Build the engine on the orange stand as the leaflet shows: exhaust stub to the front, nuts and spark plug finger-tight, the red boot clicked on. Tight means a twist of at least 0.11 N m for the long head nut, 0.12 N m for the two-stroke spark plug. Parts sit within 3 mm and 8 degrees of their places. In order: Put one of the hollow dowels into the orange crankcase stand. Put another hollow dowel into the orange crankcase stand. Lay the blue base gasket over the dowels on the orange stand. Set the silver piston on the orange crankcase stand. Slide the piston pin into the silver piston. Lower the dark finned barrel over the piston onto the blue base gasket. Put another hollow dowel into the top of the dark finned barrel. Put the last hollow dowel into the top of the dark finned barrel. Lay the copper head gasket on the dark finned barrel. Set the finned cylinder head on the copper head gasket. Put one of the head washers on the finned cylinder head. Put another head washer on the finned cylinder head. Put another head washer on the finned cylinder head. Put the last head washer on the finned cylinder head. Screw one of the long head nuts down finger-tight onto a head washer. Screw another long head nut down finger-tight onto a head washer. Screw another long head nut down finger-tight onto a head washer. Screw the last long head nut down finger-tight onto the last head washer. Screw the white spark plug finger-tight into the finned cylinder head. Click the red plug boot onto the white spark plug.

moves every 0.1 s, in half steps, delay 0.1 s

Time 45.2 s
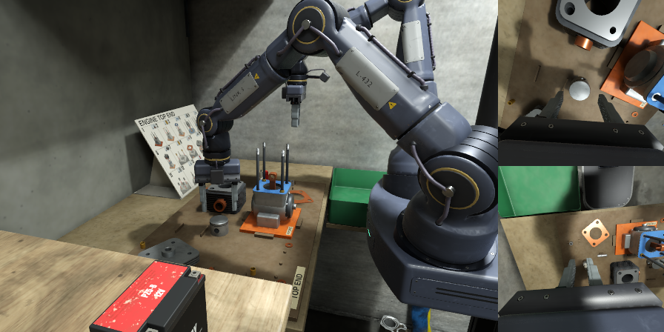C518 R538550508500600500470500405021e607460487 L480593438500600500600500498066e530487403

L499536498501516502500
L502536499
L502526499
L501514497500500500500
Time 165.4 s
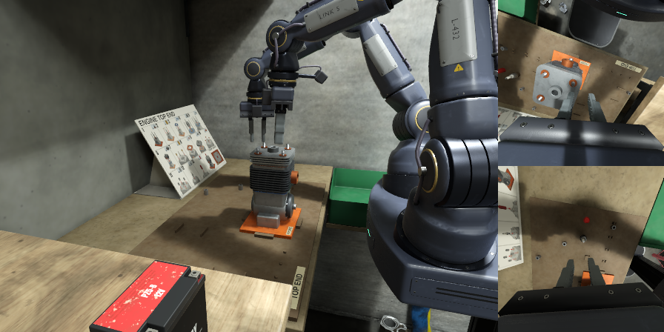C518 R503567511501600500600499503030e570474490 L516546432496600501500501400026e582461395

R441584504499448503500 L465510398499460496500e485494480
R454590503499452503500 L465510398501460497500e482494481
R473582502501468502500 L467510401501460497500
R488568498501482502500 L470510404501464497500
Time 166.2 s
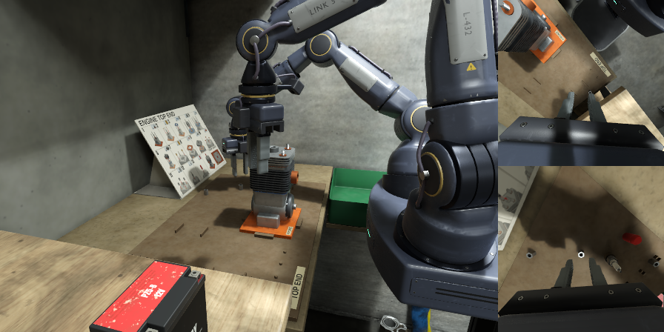C518 R492593511500600500592500539030e555491495 L503550395500600501544501410026e574458385

L497498486
hold
R502500499 L502500499
hold
hold
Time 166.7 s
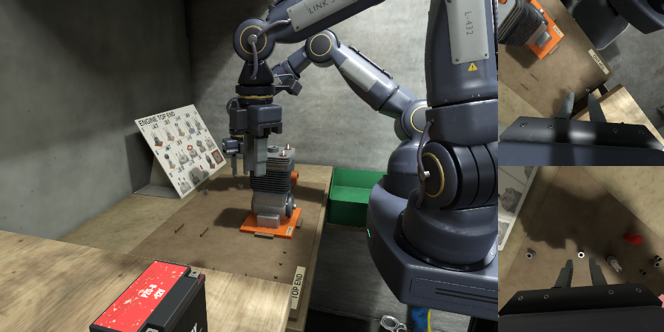C518 R492593511500600500592500539030e555491495 L502550393500600501545501410026e574458385

R502498499
hold
hold
hold
L503498501
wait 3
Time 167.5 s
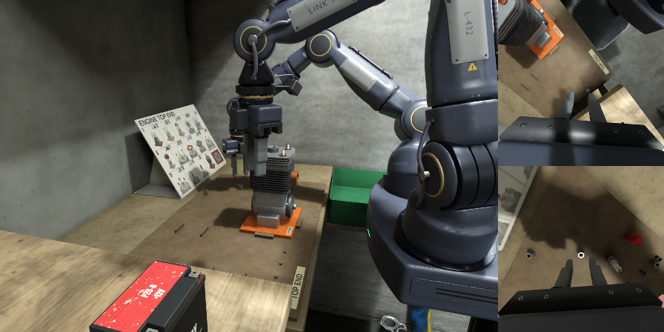C518 R492593511500600500592500539030e555491495 L502550394500600501545501410026e574458385

R502508499
R502520499
R502534499500502500500
R502542499
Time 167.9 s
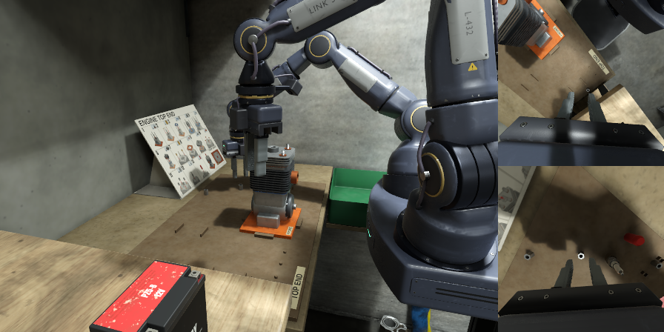C518 R492596512500600500592500539030e555492495 L502550394500600501545501410026e574458385

R502538499
R502530499
R502520499
R502512499
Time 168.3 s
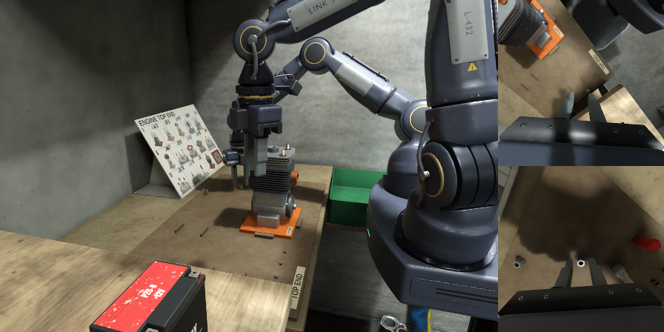C518 R492604512500600500593500538030e552496496 L502550394500600501545501410026e574458385

hold
hold
R501498497500500500470
hold
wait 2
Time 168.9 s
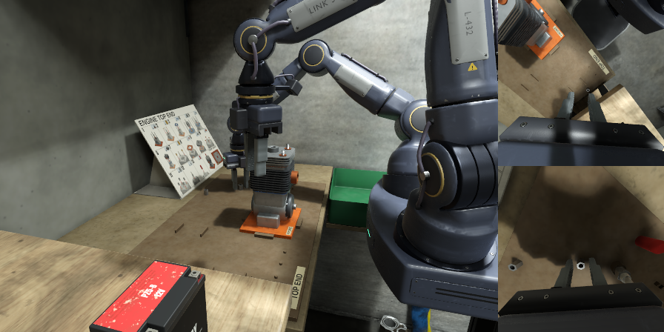C518 R492606512500600500593500538030e551497496 L502550394500600501545501410026e574458385

hold
hold
hold
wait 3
R502486499
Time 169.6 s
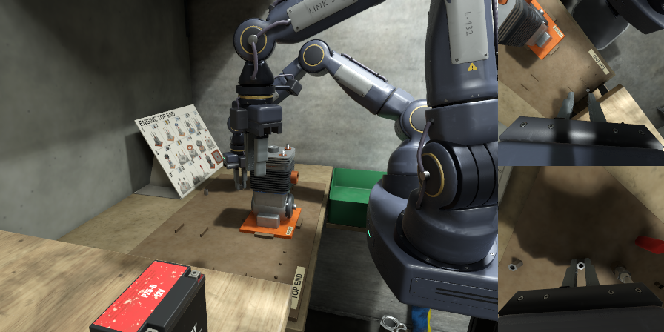C518 R492606511500600500593500538013e551497496 L502550394500600501545501410026e574458385

R502468499
R502440495500492500500
R507416486500484500500e526454485
R511400474500468500500
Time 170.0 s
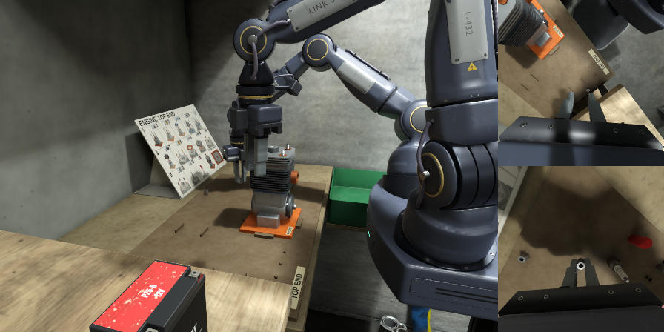C518 R492597511500600500591500542013e554494496 L502550394500600501545501410026e574458385

R514398460500456500500
R518400449500450500500
R523406443502450499500
R525410434502448499500
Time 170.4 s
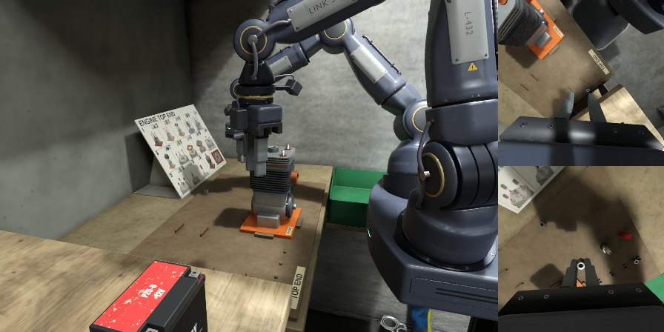C518 R496573501499600500570500572013e566478492 L502550394500600501545501410026e574458385

R527414429499448498500
R528420426499450498500
R530424419499448498500
R533430416500448500500
